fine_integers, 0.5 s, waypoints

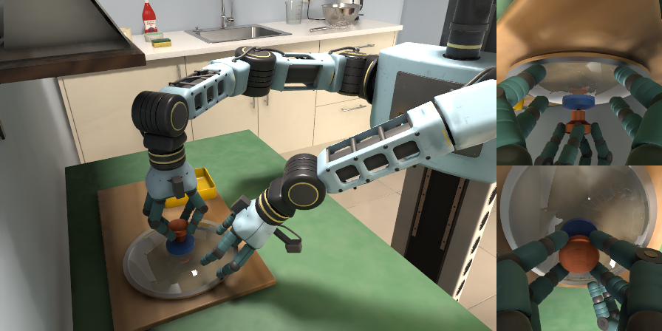R 617 -229 89, -1 0 -100, -96 27 0, 19, tips 19 -18 129, 19 17 130, -19 18 130, -19 -18 130. L 573 -157 48, 35 -55 -76, 84 54 0, 64, tips 18 41 131, 19 -40 131, -19 -42 131, -19 41 131. Base. Camera 884 266 512, -59 -65 -48, -73 68 -2
61713,-22895,8911,19005,-24949,-22,1853,1870,-1763,12945,1857,1710,12994,-1857,1785,13019,-1857,-1803,13021,57262,-15681,4814,11968,21814,-4454,6446,1802,4098,13080,1857,-3968,13066,-1857,-4164,13101,-1857,4146,13081,0,0,0

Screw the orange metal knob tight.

61785,-22901,8912,-196,-31376,-72,265,1877,-355,12344,1857,-791,11795,-1857,-718,11819,-1857,920,11720,57256,-15680,3948,12010,21821,-4374,6766,1855,4196,13105,1857,-4061,13118,-1857,-4172,13100,-1857,4184,13081,-6,-1,1
